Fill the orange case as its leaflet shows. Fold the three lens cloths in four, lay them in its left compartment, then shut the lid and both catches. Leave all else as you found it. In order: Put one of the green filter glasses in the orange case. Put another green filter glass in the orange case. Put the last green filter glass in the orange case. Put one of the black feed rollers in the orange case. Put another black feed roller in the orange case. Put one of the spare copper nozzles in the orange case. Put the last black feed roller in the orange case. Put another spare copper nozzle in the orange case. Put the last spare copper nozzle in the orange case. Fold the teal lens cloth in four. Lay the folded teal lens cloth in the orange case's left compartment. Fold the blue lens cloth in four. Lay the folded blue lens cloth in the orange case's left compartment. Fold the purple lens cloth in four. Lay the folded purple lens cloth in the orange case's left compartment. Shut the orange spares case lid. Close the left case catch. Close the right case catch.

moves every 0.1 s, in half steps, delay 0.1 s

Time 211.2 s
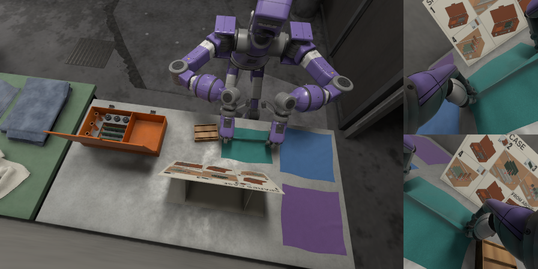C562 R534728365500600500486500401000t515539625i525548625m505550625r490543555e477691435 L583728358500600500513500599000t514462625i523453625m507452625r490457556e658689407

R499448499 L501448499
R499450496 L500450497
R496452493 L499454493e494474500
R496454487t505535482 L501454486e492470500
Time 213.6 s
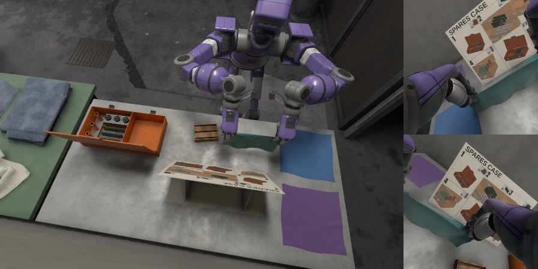C562 R532700355500600500486500401000t515539625i525547625m505550625r490543555e485678429 L582700348500600500513500599000t514462625i523453625m507452625r490457556e649675406

hold
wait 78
R499506501499500501500 L501506501497500500500
R500514503497500500500 L503514503496502501500
R500522506494500500500 L501522504493502501500
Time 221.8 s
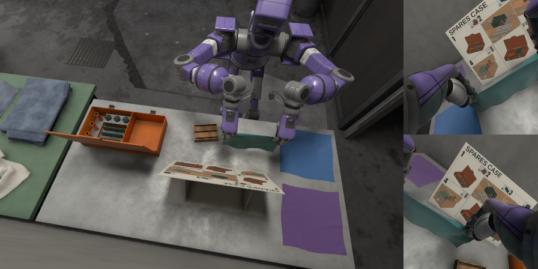C562 R532701355500600499486499401000t515539625i525547625m505550625r490543555e485678429 L582701349500600499513501599000t514462625i523453625m507452625r490457556e650676406

R500528508493500501500 L503528506493500501500
R499534514491500502500 L502534511490500501500
R502534517490500501500 L504534519490500501500
R503532524490500501500 L505534526490500501500e527516508
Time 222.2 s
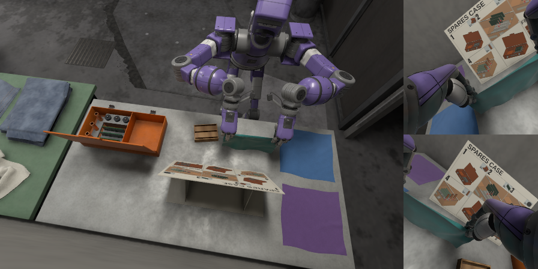C562 R533707357499600494486494401000t515539625i525547625m505550625r490543555e482681431 L582707350499600493514507599000t514462625i523453625m507452625r490457556e653679406

R503532530493500501500 L506530530493500501500e528512510
R503530533493500501500 L504528531493500501500e525510509
R503528533493500501500 L506528530493500501500
R503526533493500501500 L504526531493500501500
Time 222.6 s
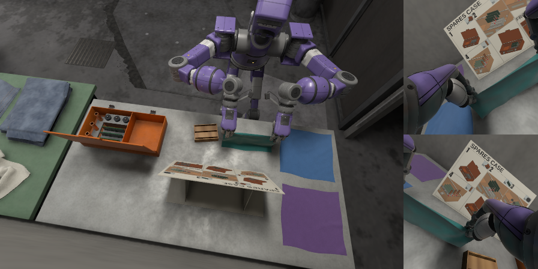C562 R534713363498599487486487402000t514539625i524547625m505550625r490543555e477685435 L583713356498599487513513598000t514462625i523453625m507452625r490457556e659682408

R503528533493500501500 L506528533493500501500
R503528533493500501500 L506528533493500501500
R503528533493500501500 L507528531493500501500
R504528531493500501500 L506528533494500500500
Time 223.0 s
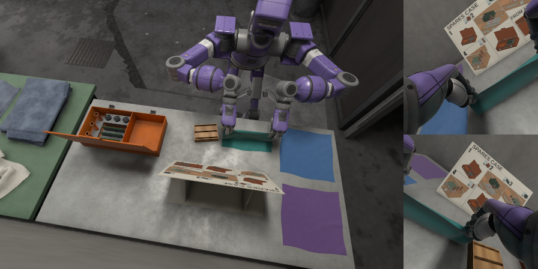C562 R534718369497598481487481403000t514539625i524547625m505550625r490543555e473688438 L584719363497598481513519597000t514462625i523453625m506452625r490457556e663686410

R502528531493500501500 L506528533494500500500
R503528533493500501500 L506528530493500501500
R503528533493500501500 L506528530492500500500
R504528531493500501500 L506528533492500500500
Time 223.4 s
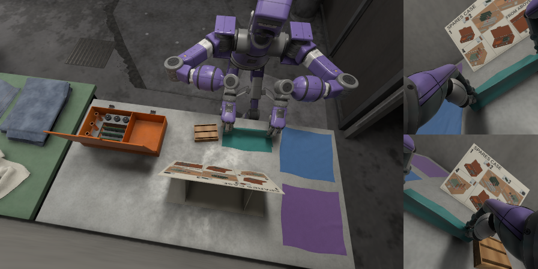C562 R535724376497597476487476404000t514539625i524547625m505550625r490543555e471692441 L585724369496597476513524596000t513462625i523453625m506452625r490457556e665689411

R503528530493500501500 L506528533493500501500
R502526528496500501500 L506526527494500500500e510510505
R502522526496500501500 L505522523494500500500
R502516520496500501500 L504516519
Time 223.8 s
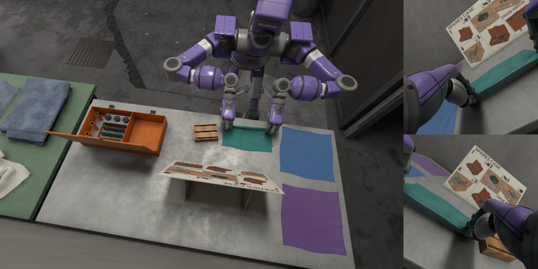C562 R536729382496596471487471405000t514539625i524547625m505550625r490543555e469696444 L586730376496595470513530595000t513462625i523453625m506452625r490457556e667693412

R501512513 L504512513497500500500
hold
R499502501 L501502501
hold
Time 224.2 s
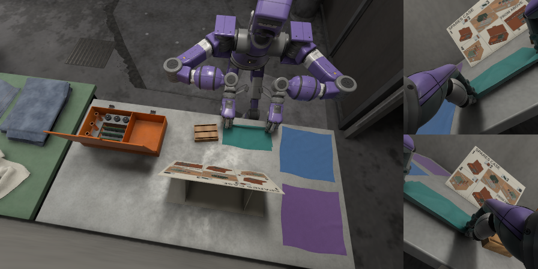C562 R536732384496595470487469406000t514539625i524547625m505550625r490543555e469697444 L586732378496595469513532594000t513462625i523453625m506452625r490457556e667695412

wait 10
R499500501t504531485i495487494m499488492r500499501 L501500501503500500500t505468485i496512494m498513492r500500501
R498500504503500500500t502514493i498500499m500500497r500498504 L501500504504500499500t503485493i500499499m499499497r500501504
R500500508507500499500t501493499i501515501m500515500r500496507 L503500506507500499500t502506499i502484501m500484500r500503507
R501500510509500498500t500484500i502519500m500519501r500497507 L502500509509500498500t500514500i500483500m500484500r500501506
